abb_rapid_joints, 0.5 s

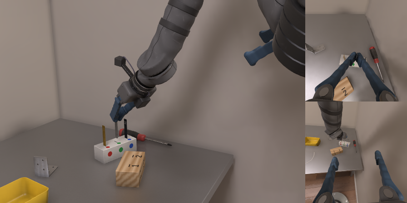R joints 151 -8 -118 123 40 -34 -56, 376 248 356, 48 70 -53, 88 -39 28, 124. L joints 127 13 144 116 3 -35 42, 476 627 133, 45 54 -71, 77 -63 0, 0. Camera -380 412 431, 95 12 -28, 12 -99 0
T_ROB_R: MoveAbsJ [151.0,-8.0,-118.1,123.1,40.2,-33.9,-55.6], vmax, fine, tool0;
T_ROB_R: g_MoveTo 124.0;
T_ROB_L: MoveAbsJ [126.6,12.7,144.3,116.3,3.5,-34.6,41.6], vmax, fine, tool0;
T_ROB_L: g_MoveTo 0.0;

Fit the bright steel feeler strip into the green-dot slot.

T_ROB_L: MoveAbsJ [125.3,13.5,144.6,115.5,3.8,-35.4,41.8], vmax, fine, tool0;
T_ROB_L: g_MoveTo 0.1;
